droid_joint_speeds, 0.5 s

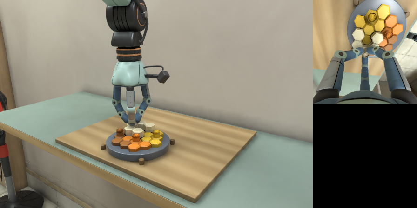R joints -14 38 97 -4 38 -146, 498 124 70, 0 -1 -100, -96 29 -1, 11, tips 0 -13 146, 12 7 146, -13 7 146. Torso joints 289. Camera 56 -319 303, 74 61 -30, 63 -77 -1

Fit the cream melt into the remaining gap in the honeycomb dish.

[0.00, 0.04, 0.00, 0.00, -0.04, 0.02, 1.00, 0.000, 0.000, 0.000, 0.000, 0.000, 0.000, 0.000, 0.000, 0.000, 0.000]
